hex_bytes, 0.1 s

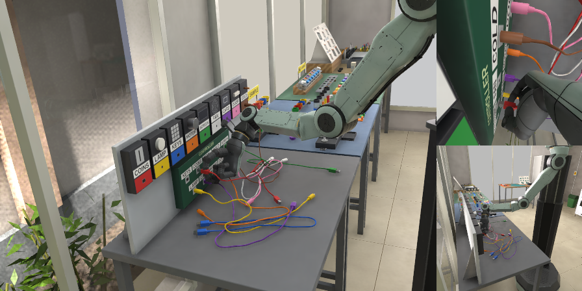R -96 588 1258, -80 6 -60, 11 99 -4, 1, tips 22 42 129, 24 69 132, 8 54 76, -14 52 67. Base. Camera 1550, -3 36 93, 100 8 0

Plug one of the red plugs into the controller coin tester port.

8167FC809800800800FFF800800800800800800800800800800800800800800800
